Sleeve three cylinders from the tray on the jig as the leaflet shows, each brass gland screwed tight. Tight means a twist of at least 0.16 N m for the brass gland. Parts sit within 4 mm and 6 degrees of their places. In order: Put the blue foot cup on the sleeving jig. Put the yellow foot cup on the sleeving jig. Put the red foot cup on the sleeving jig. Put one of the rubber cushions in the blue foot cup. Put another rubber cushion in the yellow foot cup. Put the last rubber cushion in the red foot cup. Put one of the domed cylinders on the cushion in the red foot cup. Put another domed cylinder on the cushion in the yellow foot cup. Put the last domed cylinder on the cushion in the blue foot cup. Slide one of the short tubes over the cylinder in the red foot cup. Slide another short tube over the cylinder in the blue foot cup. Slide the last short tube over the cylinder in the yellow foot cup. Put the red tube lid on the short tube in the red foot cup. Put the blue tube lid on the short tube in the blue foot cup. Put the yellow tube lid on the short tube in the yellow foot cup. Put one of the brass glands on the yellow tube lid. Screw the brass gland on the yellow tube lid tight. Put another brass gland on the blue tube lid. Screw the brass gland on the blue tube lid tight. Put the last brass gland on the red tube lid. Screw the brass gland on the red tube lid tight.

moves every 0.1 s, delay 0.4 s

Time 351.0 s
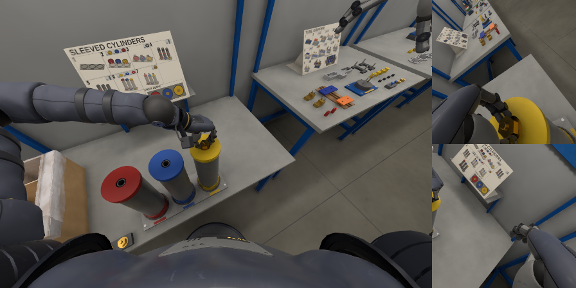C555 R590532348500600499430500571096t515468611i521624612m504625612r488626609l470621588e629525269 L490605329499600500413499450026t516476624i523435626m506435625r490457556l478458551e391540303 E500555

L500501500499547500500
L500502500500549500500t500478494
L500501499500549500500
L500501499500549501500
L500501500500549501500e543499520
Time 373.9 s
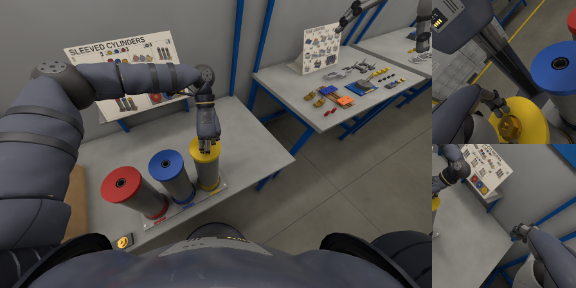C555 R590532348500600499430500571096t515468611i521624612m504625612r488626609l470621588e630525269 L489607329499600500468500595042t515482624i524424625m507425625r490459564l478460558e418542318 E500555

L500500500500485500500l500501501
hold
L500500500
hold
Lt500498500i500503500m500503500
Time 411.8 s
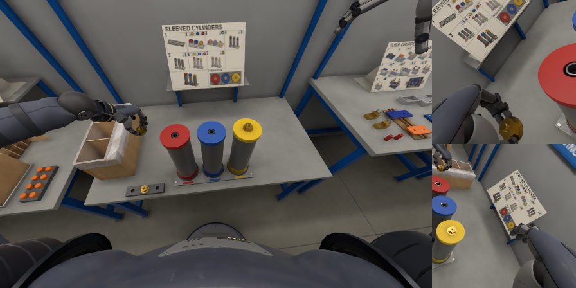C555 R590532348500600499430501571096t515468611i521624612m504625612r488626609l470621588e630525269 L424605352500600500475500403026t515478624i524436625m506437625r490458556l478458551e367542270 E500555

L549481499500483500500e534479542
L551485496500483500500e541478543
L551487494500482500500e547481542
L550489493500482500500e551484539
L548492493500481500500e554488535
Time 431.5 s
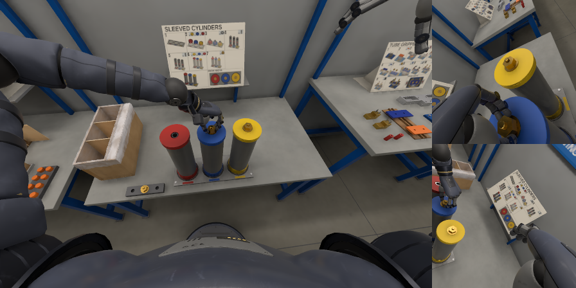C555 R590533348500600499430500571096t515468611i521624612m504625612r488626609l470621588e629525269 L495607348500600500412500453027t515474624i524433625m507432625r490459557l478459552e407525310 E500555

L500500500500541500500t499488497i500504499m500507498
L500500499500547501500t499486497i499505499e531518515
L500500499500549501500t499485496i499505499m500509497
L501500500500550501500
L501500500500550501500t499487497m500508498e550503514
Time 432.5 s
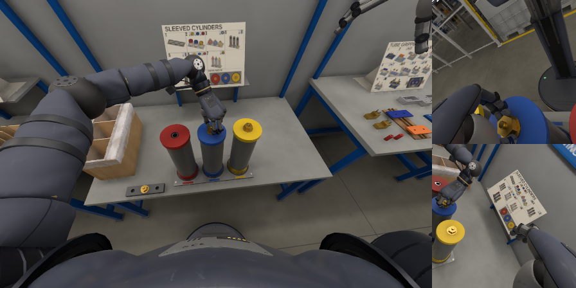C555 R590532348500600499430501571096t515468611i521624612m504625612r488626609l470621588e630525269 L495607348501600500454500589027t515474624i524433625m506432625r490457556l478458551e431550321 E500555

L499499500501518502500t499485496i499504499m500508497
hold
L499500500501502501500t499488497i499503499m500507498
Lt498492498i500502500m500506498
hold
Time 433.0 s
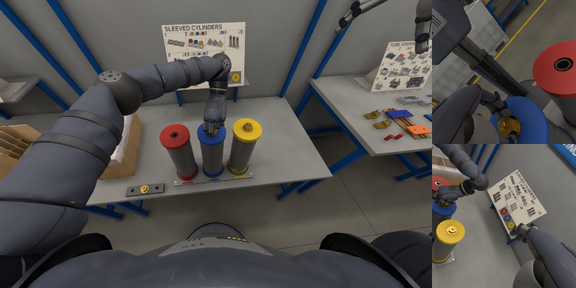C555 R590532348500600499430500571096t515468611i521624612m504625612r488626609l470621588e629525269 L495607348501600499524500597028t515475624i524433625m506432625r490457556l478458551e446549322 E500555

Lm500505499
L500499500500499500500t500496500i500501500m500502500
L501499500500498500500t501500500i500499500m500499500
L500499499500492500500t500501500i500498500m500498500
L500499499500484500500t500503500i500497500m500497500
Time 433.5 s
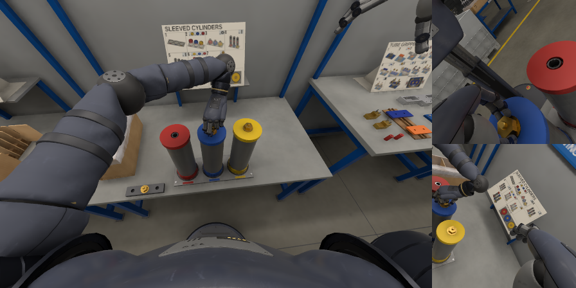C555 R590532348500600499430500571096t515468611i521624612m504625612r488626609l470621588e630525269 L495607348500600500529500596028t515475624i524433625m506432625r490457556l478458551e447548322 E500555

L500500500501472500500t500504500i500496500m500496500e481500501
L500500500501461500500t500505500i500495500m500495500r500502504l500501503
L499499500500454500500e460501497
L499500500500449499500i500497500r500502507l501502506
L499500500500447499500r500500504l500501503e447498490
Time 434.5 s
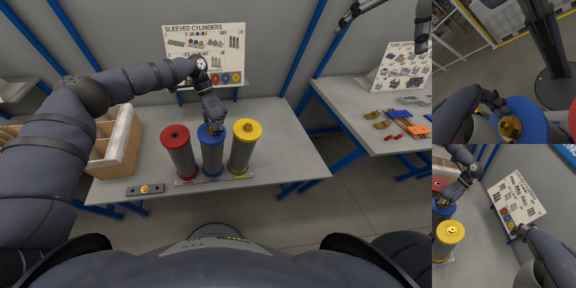C555 R590532348500600499430501571096t515468611i521624612m504625612r488626609l470621588e630525269 L496607348499600500434499575042t515482625i524425625m506425626r490459562l479460556e423549320 E500555

L500499500501463499500r500501501
L500500500501468500500r500501501
L501500499500474499500l501501501
L500500499500476499500e513471497
L499499499500476500500e507485498
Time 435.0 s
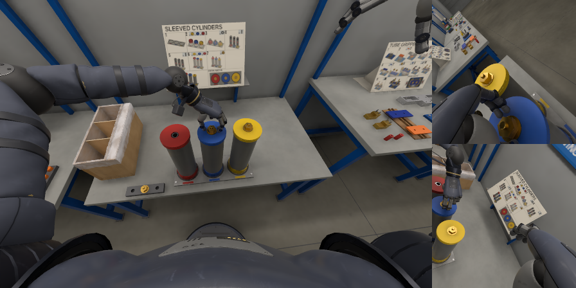C555 R590532348500600499430501571096t515468611i521624612m504625612r488626609l470621588e630525269 L495607348499600500401499487042t515482625i524425625m506425626r490459565l478460559e405533311 E500555

L500500499499474500500e499507502
L500500501500468500500e496524506
L500499502501464500500
L500499501501459500500
L501500500500453500500
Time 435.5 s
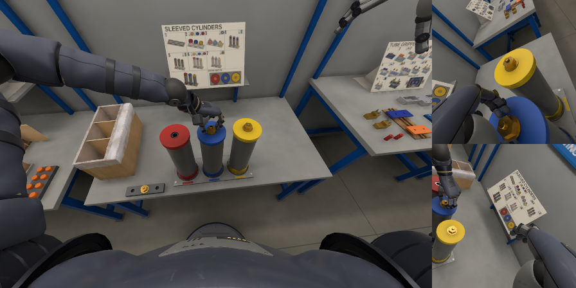C555 R590532348500600499430500571096t515468611i521624612m504625612r488626609l470621588e629525269 L495607348500600500417500445042t516482625i524425625m506425626r490460566l479461560e408521310 E500555

L501500500500448500500e538501515
L501500500500447500500
L500500500500449501500e545505513
L500500500500453501500
L499500500500461501500e534506506
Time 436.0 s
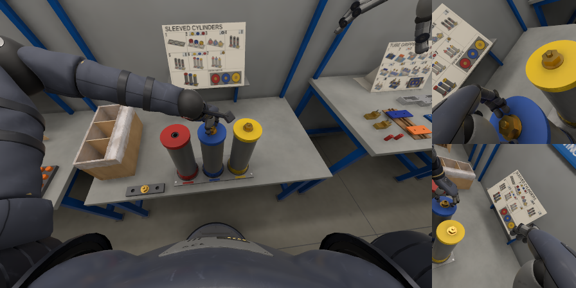C555 R590532348500600499430501571096t515468611i521624612m504625612r488626609l470621588e630525269 L495607348500600500485500401042t516482625i524425625m506425626r490460566l479461560e418529316 E500555

L499501499499470501500
L500500499499481500500
hold
L500500499500499501500
hold
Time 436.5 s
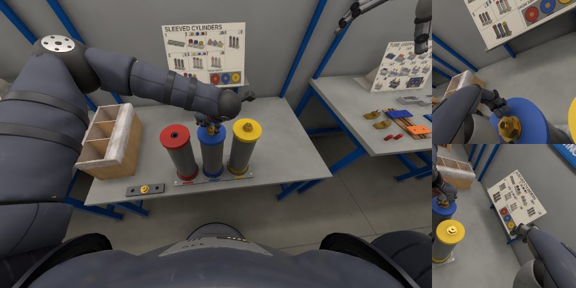C555 R590532348500600499430501571096t515468611i521624612m504625612r488626609l470621588e630525269 L495606348500600501565501424042t516482625i524425625m506425626r490460566l479461560e437533321 E500555

Lt499498500i500501500m500502500
L499500500500498500500t499494500i500505500m500506500
L499501500500494500500
L500501500500491499500t500495500i500505500m500506500
L500500500500490500500t500498499i500501500m500502499
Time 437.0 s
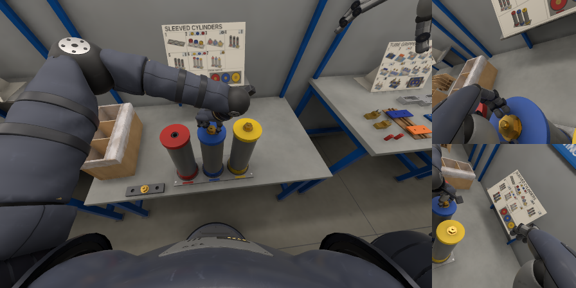C555 R590532348500600499430500571096t515468611i521624612m504625612r488626609l470621588e630525269 L495606348499600500573501432042t516481625i524425625m506425626r490460566l479461560e439533321 E500555

L500500500500500500500t501492498i499503499m500504498r500500499l500500499
L500500500500514500500t502485496i499506498m500507497r500500497l500500497
L499500500500529500500t501488497i499505499m500505498l501500497e481490497
L499500500500543500500t501488497i500506499m500506498r500500497
L500499500500550500500t500487497m500506498r500500497l501499497e461489492
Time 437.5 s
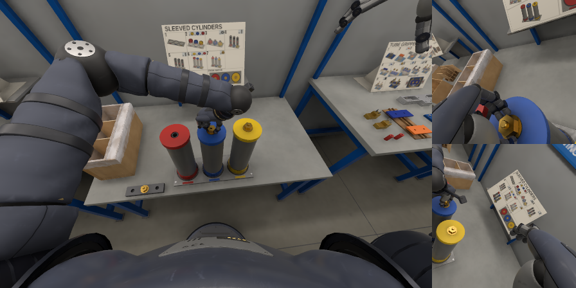C555 R590532348500600499430500571096t515468611i521624612m504625612r488626609l470621588e630525269 L495607348500600500581500441030t514476624i524430625m506431625r490460566l479461560e440535321 E500555

L500499500500551500500t500485496i499507498m500507498r500500497
L500500500500551500500t500483495i499508498m500508497r500500497e457496487
L500500500500551500500t501481495i499509498m500509497r500500497l500500498
L500499499500548500500l500500498e464498485
L500500499499544499500t501480494i499510498m500510497r500499497l500500498e475493487
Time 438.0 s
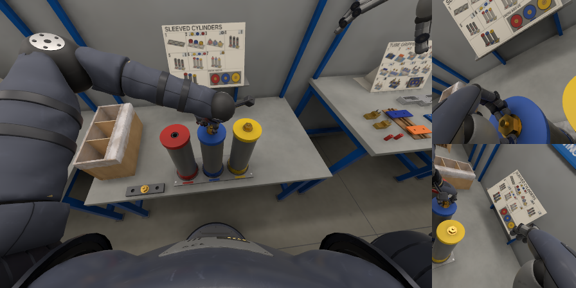C555 R590532348500600499430500571096t515468611i521624612m504625612r488626609l470621588e630525269 L495607348500600500523500403027t515474624i524431625m506432625r490460562l479460555e423530318 E500555

L500500499499540499500l500499498e488487490
L500500500500533500500
L501500500500528500500t501482495i498509498m499509497r499499499
L501500500499526500500t501483495i498508498m499508497l500499499e498500499
L500500500500525500500t501485496i499507498m500507498r499499499
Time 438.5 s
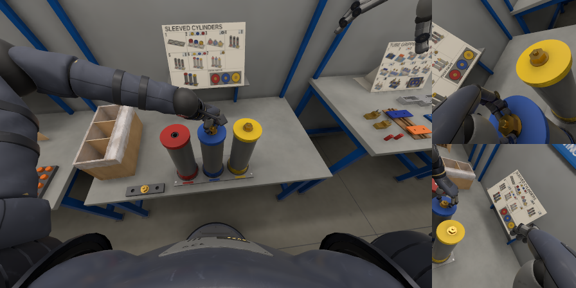C555 R590532348500600499430501571096t515468611i521624612m504625612r488626609l470621588e630525269 L496607348499600500443500418026t515473624i524431625m506432625r491460558l479460553e409528312 E500555

L500500500500527500500t500486496r500498499
L500500500500529500500
L500500499500531500500e498532505
L499500499500536500500
L500500499500543500500t501484496e519527512
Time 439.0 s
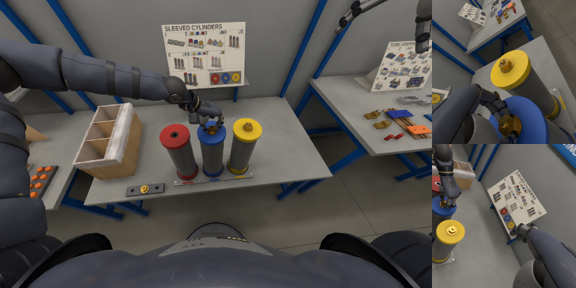C555 R590532348500600499430500571096t515468611i521624612m504625612r488626609l470621588e630525269 L495607348499600500408499460026t515473624i524431625m506433625r490459556l478458551e406527310 E500555

L500500499500548500500
L500500499500551500500e541512516
L500500499500552501500
L500500499500552501500
L500500499500551501500e552501511
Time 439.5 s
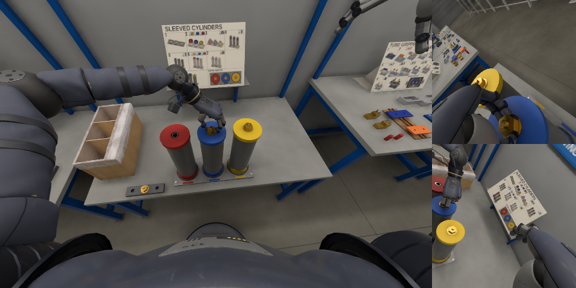C555 R590532348500600499430501571096t515468611i521624612m504625612r488626609l470621588e630525269 L495607348500600500406500534027t515474624i524432625m506432625r490457556l478458550e412547316 E500555

L499500500501551501500
L499500500501546502500
L499500500501536502500e530495501
L498499500501523501500
hold
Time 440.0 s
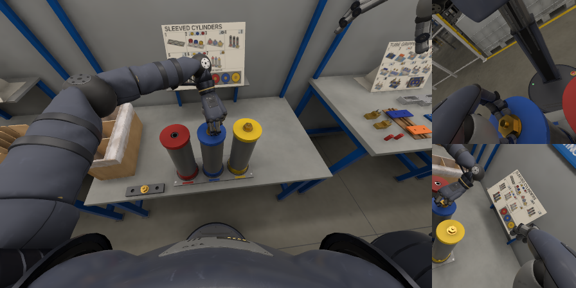C555 R590532348500600499430501571096t515468611i521624612m504625612r488626609l470621588e630525269 L495607347501600500467501594027t515474624i524432625m506433625r490457556l478458550e432549321 E500555

L499500500500502501500t500485496
hold
hold
L499499500t500493498i499503499m500503499
L499499500501498500500t501500500i500501500m500501500
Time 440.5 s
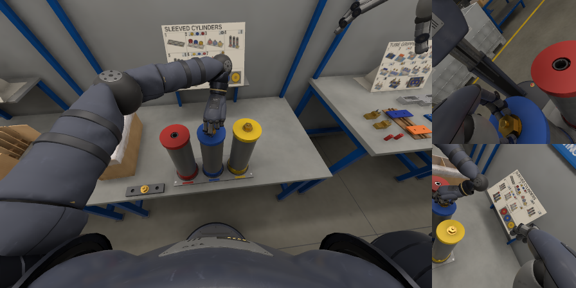C555 R590533348500600499430500571096t515468611i521624612m504625612r488626609l470621588e629525269 L495607348501600500522500598027t515474624i524432625m506433625r490457556l478458550e446548322 E500555

L500499500501491500500t500501500i500498500m500498500
L500499499500482500500t500502500i500497500m500497500
L499499499500471500500t501503500i500496500m500496500e478501500
L499500500500462500500t501505500i500495500m500494500r500501502l500501501
L499500500500456499500t501505500r500503503l500501503e460500497
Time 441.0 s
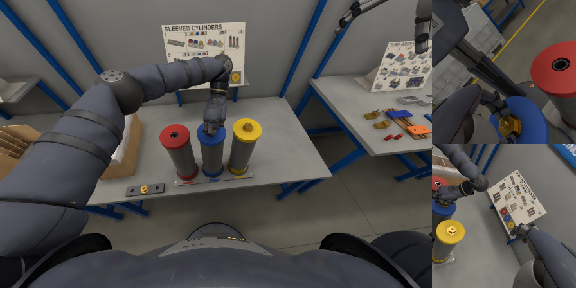C555 R590533348500600499430500571096t515468611i521624612m504625612r488626609l470621588e629525269 L495607348500600500521500598028t515475624i524431625m506432625r490457556l478458550e445548322 E500555

L499500500500453499500r500502506l501502506
L499499500500452499500t500501500r500501504
L500499500500451499500l500501502e453494487
L500500500501451499500r500500502l500500502
L500500499501451499500e462484484
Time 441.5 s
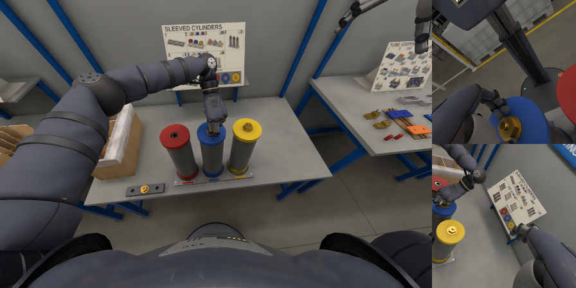C555 R590532348500600499430500571096t515468611i521624612m504625612r488626609l470621588e629525269 L495607348499600500454499589041t515481624i524425625m507425625r490459558l478459552e427548321 E500555

L500500499500454499500r500500502
L500499500501458499500r500500502l500500502e483469488
L501499500501464499500r500500502e495460491
L501499499500472499500r500500502e505460494
L501499500500477500500
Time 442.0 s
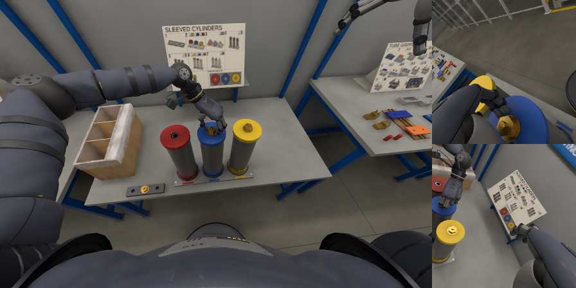C555 R590533348500600499430501571096t515468611i521624612m504625612r488626609l470621588e630525269 L495608348499600500401499517042t515482624i524425625m507425625r490459563l479461557e406543313 E500555

L500500500500478500500l501500501
L499500500500477500500e515472497
L499500499500477500500e504492499
L500500499500476500500e494514503
L500500501500475500500e490526505
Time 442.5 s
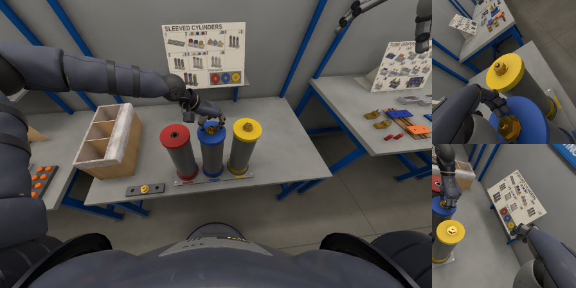C555 R590532348500600499430500571096t515468611i521624612m504625612r488626609l470621588e630525269 L495607348500600501409500459042t515482624i524425625m507425625r490460566l478461559e409521310 E500555

L499499502500473499500e495526506
L499500501500466500500
L501499500501463500500
L502499500501470500500
L501500500500479500500
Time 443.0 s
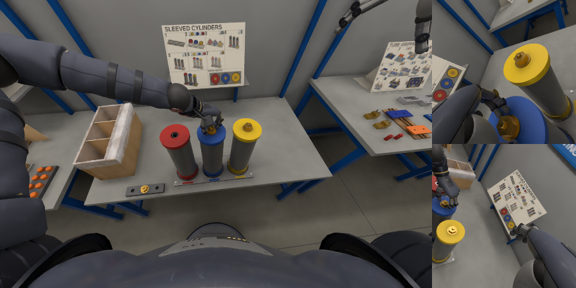C555 R590532348500600499430500571096t515468611i521624612m504625612r488626609l470621588e630525269 L495607348499600500432500427042t515482624i524425625m507425625r490460566l479461560e408524311 E500555

L500501500500489500500
hold
hold
hold
hold
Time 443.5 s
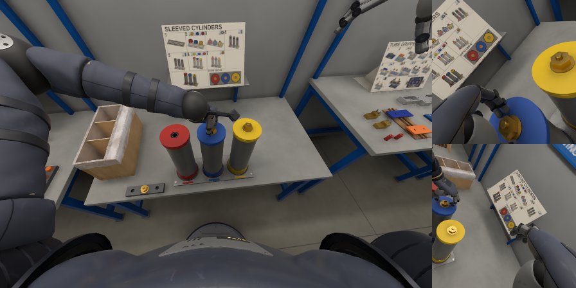C555 R590532348500600499430500571096t515468611i521624612m504625612r488626609l470621588e629525269 L495607348500600501482501402042t515482624i524425625m507425625r490460566l479461560e414530315 E500555

Lt500498500m500502500
L501500500t500495500i500504500m500505500
L501500500
L501500500500501500500t500496500m500505500
L501500500500510500500t500496500i500504500m500504500e495496497
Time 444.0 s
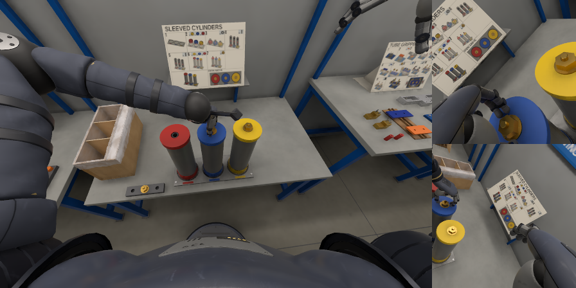C555 R590532348500600499430500571096t515468611i521624612m504625612r488626609l470621588e630525269 L495607348500600501485501401042t515482624i524425625m507425625r490460566l479461560e416530315 E500555

L500500500500522500500
L499500499499533500500t499500500i500499501m500501500
L499501498499541501500t500493499i499501500m500504499r500500499l500500499e480492489
L499500499500539500500t501485496i499505499m500508497r500500497l500500497e490485491
L500500500500532499500t501479494i499509498m500510497
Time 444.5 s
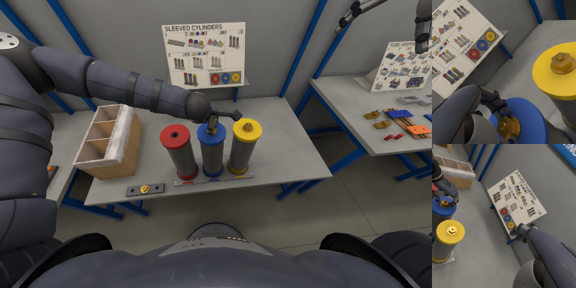C555 R590532348500600499430500571096t515468611i521624612m504625612r488626609l470621588e630525269 L496607348500600501478501402032t515477624i524429625m506431625r490460566l479461560e415529315 E500555

L501500500500527500500i499508498m500510496r500500497l501500497
L501499500500526500500t500480494i499510497m499512496r500500497l501500498
L501499500500527500500l501500498e488529502
L501499500500529500500i499509498r500500497l500500498e484549503
L500499499500530500500i499507498m500510496l500500498e490551503
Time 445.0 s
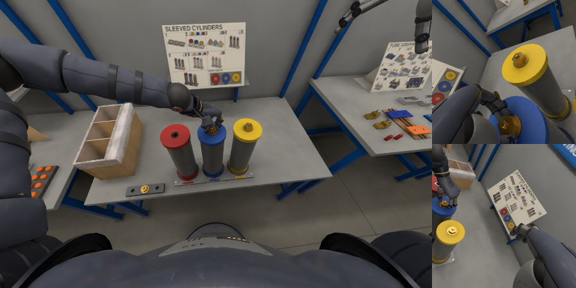C555 R590532348500600499430501571096t515468611i521624612m504625612r488626609l470621588e630525269 L496607348500600500423500437027t516474624i524431625m506432625r490460563l479461557e408525310 E500555

L500499499500530499500t500481495i499507499m500509497r500500497l500500498e501544505
L501499499500529500500t500482495i499507499l500499498
L501499499500526500500t499483496i499506499r499499498
L500499499500515500500t499485496m501508497l500499499
Lt499488497i499504499m501506498l500499499
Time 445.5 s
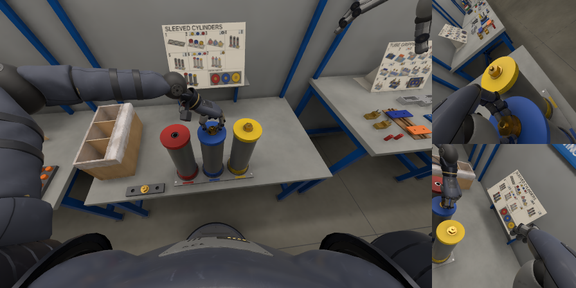C555 R590532348500600499430501571096t515468611i521624612m504625612r488626609l470621588e630525269 L496607348500600500401500490026t516474624i524432625m505433625r491460559l479460554e404545312 E500555

Lt499490497i499502499m501505498r500499499
L500499499500500500500t498492498m500504498l500499499
Lt499495499i500501500m500503499
Lt500498500i500501500m500501500
L500499500500497500500t500501500i500499500m500499500r500501501l500501501
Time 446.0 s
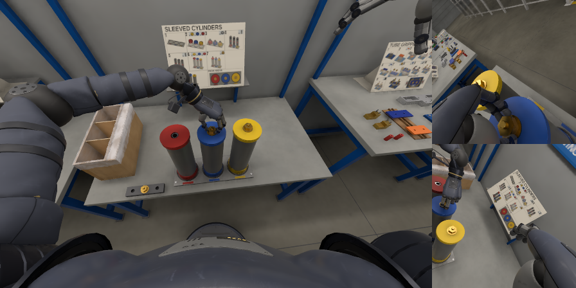C555 R590533348500600499430501571096t515468611i521624612m504625612r488626609l470621588e630525269 L496607348500600500402500519027t516475624i524432625m506433625r490459557l478459552e406550313 E500555

L500500500500490500500t500502500i500498500m500498500
L499500499500486500500t500503500i500496500m500497500
L499499499500490500500t501503500i500495500m500495500
Lt500505500i500495500m500494500r500500503l500500502
Lt500503500i500497500r500501504l500501503
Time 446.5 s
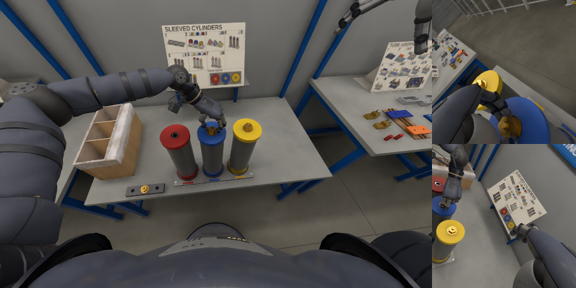C555 R590533348500600499430501571096t515468611i521624612m504625612r488626609l470621588e630525269 L496607348500600500402500518030t515476625i524431625m506432626r490459556l478458551e406550313 E500555

hold
Lr500500505l501502503
Ll501501503
Ll501501503
Lt500498500i500501500m500501500r500500502l500500503
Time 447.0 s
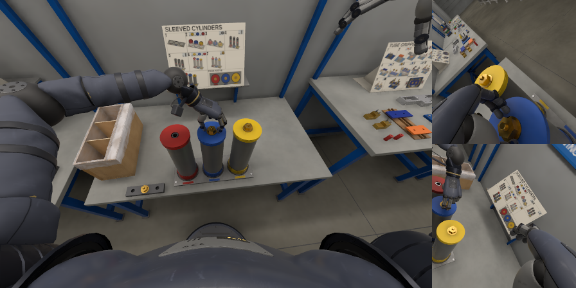C555 R590533348500600499430500571096t515468611i521624612m504625612r488626609l470621588e630525269 L496607348500600500400500504042t515482625i524425625m506425626r490460560l478460554e404549312 E500555

L501500500500492500500t500490500i500509500m500510500r500500502l500500502
L501501500500479500500t500488500i500512500m500513500
L500500500501472500500t500495500i500506500m500506500e493478495
L500499499501470500500t501494498i500499499m500501498r500500499l501499499
L501499499500477499500t503481494i499503498m499506495r500500497l501499498
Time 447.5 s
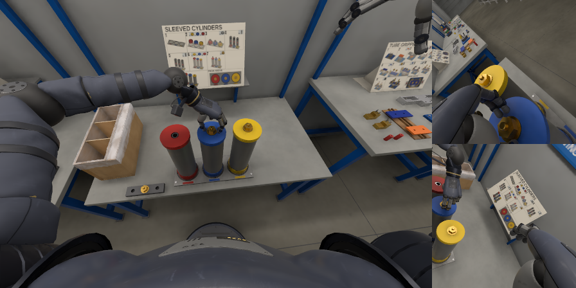C555 R590533348500600499430500571096t515468611i521624612m504625612r488626609l470621588e630525269 L496607348500600500400500502041t515481625i524425625m506425626r490460565l478461559e403548312 E500555

Lt504472490i498510497m499512494l501500497
L500499501500498500500i498511497r500500497l500500497
Lt503473491i498514496m500514495r500500497
Lm500515495r500500497l500500498
Lr500500497l501499498
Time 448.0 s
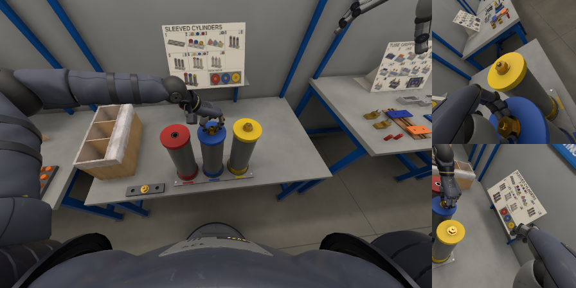C555 R590532348500600499430500571096t515468611i521624612m504625612r488626609l470621588e630525269 L496607348500600501408500460028t515474624i524432625m506431625r490460565l479461558e401539311 E500555

Lm500514495r500500497l501499498
hold
L501499500500504500500r500499497l500500498
L501499499500509500500
L500499499500516500500
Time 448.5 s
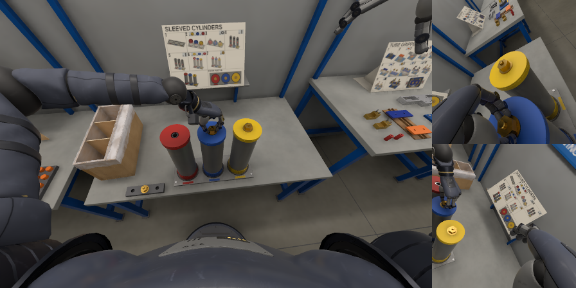C555 R590532348500600499430500571096t515468611i521624612m504625612r488626609l470621588e630525269 L496607348500600501409500458026t515473624i523433625m506432625r490460560l479460554e401539310 E500555

L500499499500523500500m500513495r499499499l500499499
L500500500500531500500
L500500500500537500500
L500500499500540500500t501472490r500498499l500499499e521516511
L500500499500541501500
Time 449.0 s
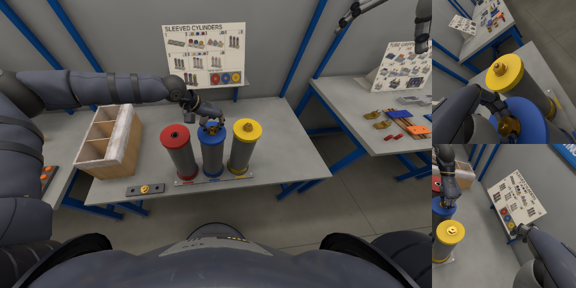C555 R590532348500600499430501571096t515468611i521624612m504625612r488626609l470621588e630525269 L496607348500600501404500471026t516473624i523433625m506432625r491459557l479460552e402541311 E500555

L500499499500538501500
L500499499499533500500
L500499499500526500500e523500508
L500499499500519501500t498473490
L499499499500511501500
